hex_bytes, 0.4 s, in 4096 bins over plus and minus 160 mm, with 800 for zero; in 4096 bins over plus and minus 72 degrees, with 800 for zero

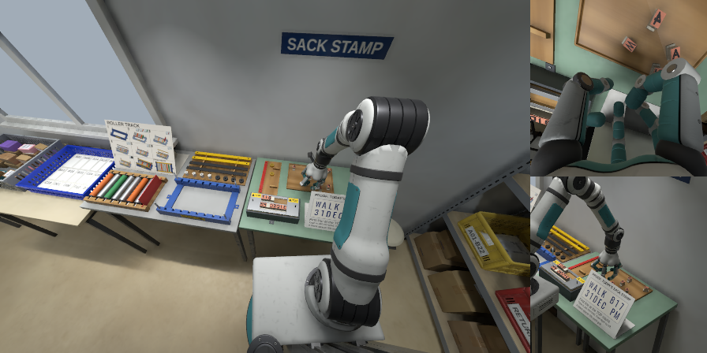R 238 742 544, -7 100 1, 75 6 -66, 29, tips 0 -26 147, 26 -9 109, 12 16 147, -12 17 147, -26 -8 108. Base. Camera 851, 0 78 62, 100 0 0

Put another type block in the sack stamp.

AC39739C182E7E7BBFD13800800800800800800800800800800800800800800800800800800
